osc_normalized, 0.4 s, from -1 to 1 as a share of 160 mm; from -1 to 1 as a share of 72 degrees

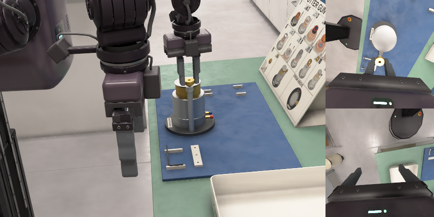R 336 -466 314, 0 0 -100, 0 100 0, 110. L 415 95 171, 0 0 -100, 97 25 0, 25. Base. Camera 426 -1080 672, -6 89 -44, 100 4 -7

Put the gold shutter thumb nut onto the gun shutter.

[-0.001, 0.001, 0.001, 0.000, 0.000, 0.000, -1.00, 0.002, 0.001, 0.006, 0.000, 0.001, -0.088, 0.99, 0.000, 0.000, 0.000]
